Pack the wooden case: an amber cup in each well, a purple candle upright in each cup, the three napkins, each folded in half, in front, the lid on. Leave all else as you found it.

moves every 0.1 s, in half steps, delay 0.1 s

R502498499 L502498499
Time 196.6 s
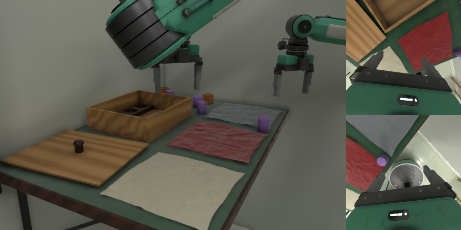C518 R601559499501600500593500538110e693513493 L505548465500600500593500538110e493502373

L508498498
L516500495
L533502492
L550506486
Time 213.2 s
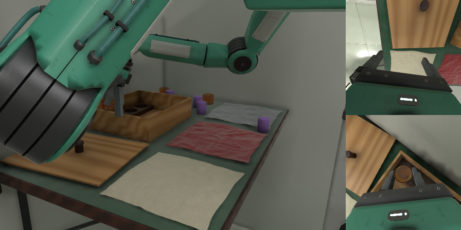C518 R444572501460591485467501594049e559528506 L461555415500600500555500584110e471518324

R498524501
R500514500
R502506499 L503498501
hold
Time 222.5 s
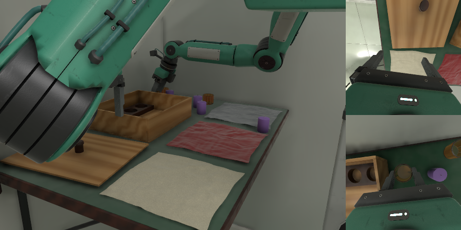C518 R483576571462591517542500591048e588527521 L461555415500600500555500584110e471518324

R506428494500502500500
R502434492500506500500
R496450486500512500500
R489470478500520500500
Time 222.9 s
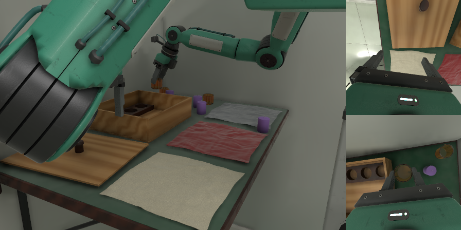C518 R483562570462591519545500590048e588526523 L461555415500600500555500584110e471518324

R482486471500528500500
R480492468500534500500
R482496466500534500500
R482498466500532500500
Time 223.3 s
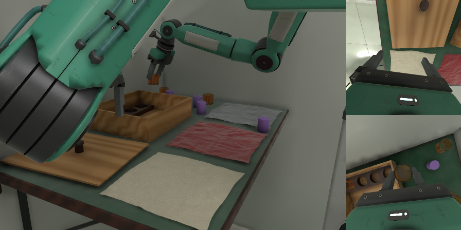C518 R479559564467591526563500578048e582529517 L461555415500600500555500584110e471518324

R481498465500532500500
R481498465500534500500
R482498466500534500500
R482498466500534500500
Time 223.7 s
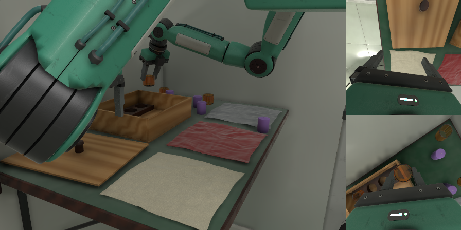C518 R475559557475591533580500560048e574532509 L461555415500600500555500584110e471518324

R482498466503534501500
R482500466502534499500
R484504470500530500500
R484510474500526500500
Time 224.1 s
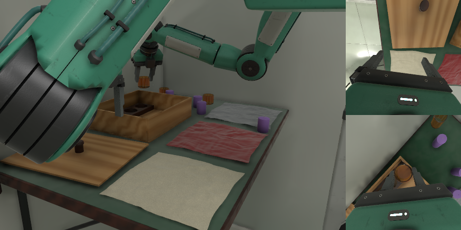C518 R471560549485591540593499536048e565532502 L461555415500600500555500584110e471518324

R491524485500518500500
R495538496500510500500
R499548503
R500548504
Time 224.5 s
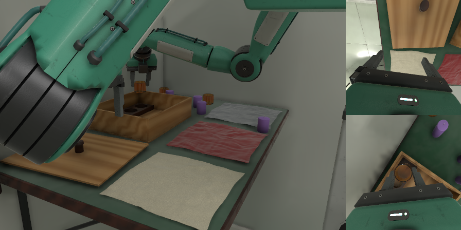C518 R469566547489591541596499527048e562533498 L461555415500600500555500584110e471518324

R500544504
R500538504
R500524504
R501514502
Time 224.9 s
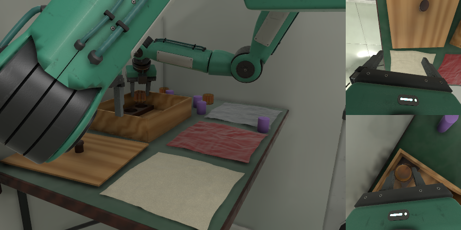C518 R468576549489591541596499527048e562533497 L461555415500600500555500584110e471518324

hold
hold
R503498501
hold
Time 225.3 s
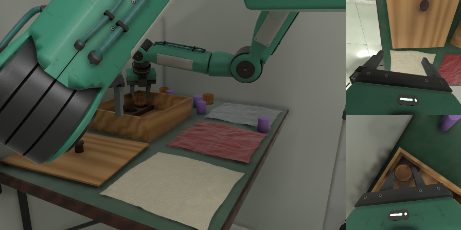C518 R468577549489591541596499527048e562533497 L461555415500600500555500584110e471518324

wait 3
R504498500
R505502501
R508504502
R508510502
R505514501
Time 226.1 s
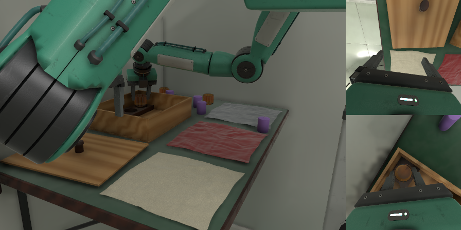C518 R469578549489591541596499527048e563534497 L461555415500600500555500584110e471518324

R503518501
R502518499
R502514499
R502508499
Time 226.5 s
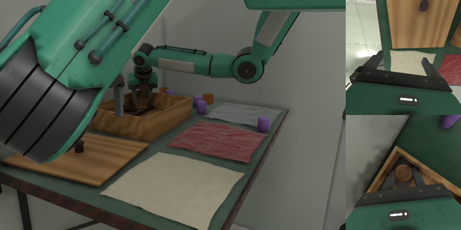C518 R470582549489591541596499527048e563534497 L461555415500600500555500584110e471518324

hold
hold
hold
R502498499500502500508
hold
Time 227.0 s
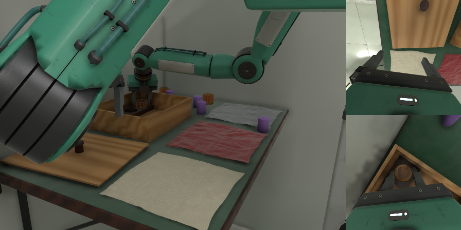C518 R470583549489591541596499527048e563534497 L461555415500600500555500584110e471518324

hold
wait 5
R504500502
hold
hold
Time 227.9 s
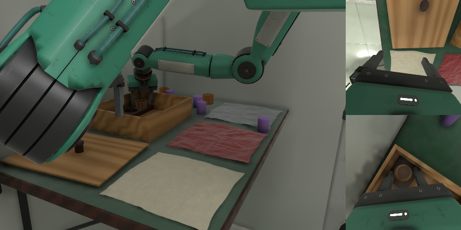C518 R470583549490591541596499527056e563534497 L461555415500600500555500584110e471518324

hold
R502490496
R502478496
R503462493
R504448491
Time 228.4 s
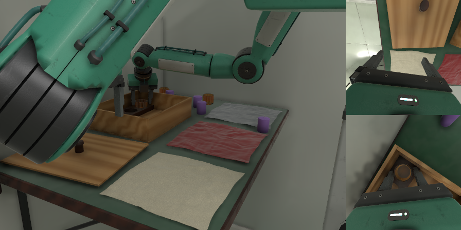C518 R470580549490591541596499527056e564534496 L461555415500600500555500584110e471518324

R506436487
R508430490500498500500
R511436507501496502500
R518452529498494501503
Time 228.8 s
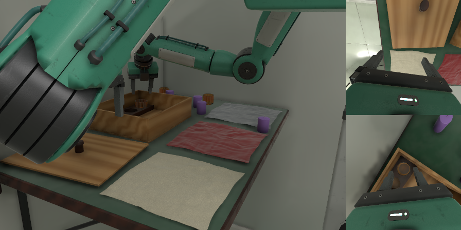C518 R471567547489590541596499528056e564534497 L461555415500600500555500584110e471518324

R525474557498490501500e518488545
R529490578500486500500
R533498590500486500500
R533498590500486500500
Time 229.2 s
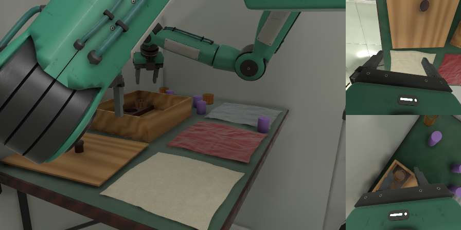C518 R476562560485591539594500535059e569531507 L461555415500600500555500584110e471518324

R532496588501484502500
R532498588501484502503
R534498587500486500500
R534498587500484500500
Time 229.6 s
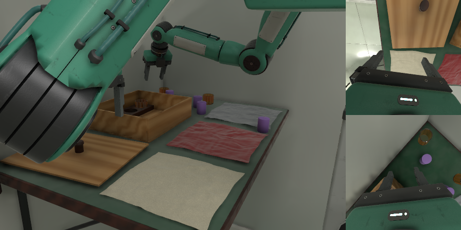C518 R482562579481591538589500546062e574527517 L461555415500600500555500584110e471518324

R533498590500484500500
R531498586500486500503
R532500584501486502500
R530504576501486502500
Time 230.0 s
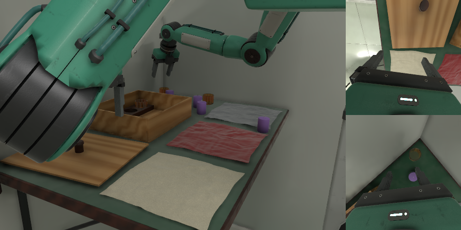C518 R489562598477591535583500555065e577522527 L461555415500600500555500584110e471518324

R524518558500490500500
R514532538500494500500
R505544520
R499548510
